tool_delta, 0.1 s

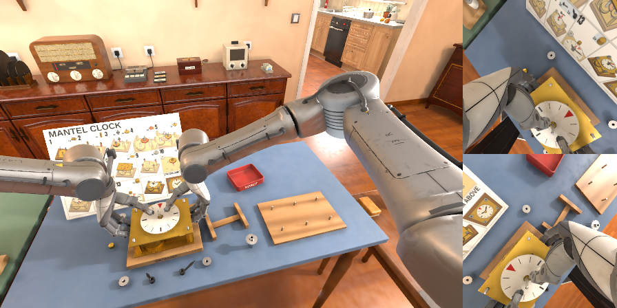R -155 545 429, -66 71 -25, 68 70 21, 60, tips 12 13 134, 25 88 135, 7 89 135, -12 89 131. L -260 545 401, 69 71 11, 70 -70 16, 60, tips 12 -12 134, 25 -89 135, 7 -89 136, -11 -90 131. Base. Camera 639, 0 61 79, 100 0 0

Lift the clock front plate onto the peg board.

R500494498500500500501t500500500r500500500 L500505498500500500501t500501500i500500500m500501500r500499500 B500500500
